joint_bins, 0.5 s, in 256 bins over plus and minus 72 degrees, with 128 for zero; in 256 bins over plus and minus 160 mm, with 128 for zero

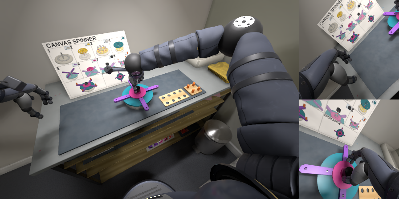R joints 111 26 -117 100 67 -67 93, 595 -98 951, 0 -1 -100, 98 -19 0, 48, tips 12 13 125, 24 75 125, 6 76 126, -10 40 66, -22 39 60. L joints 105 70 -90 125 74 -74 50, 488 261 1035, 0 0 -100, -99 12 0, 49, tips 15 -15 125, 24 -79 125, 7 -79 126, -10 -41 66, -21 -39 59. Torso joints 646. Base. Camera 125 -25 1356, 64 -22 -74, -32 -95 0

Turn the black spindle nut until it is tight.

123 132 130 116 132 148 91 109 130 132 127 128 128 128 128 128 128 128 128 128 128 128 128 128 128 128 128 128 128 128 131 128 128 128 128 128 128 128 128 128 128 128 128 128 128 128 128 128 128 128
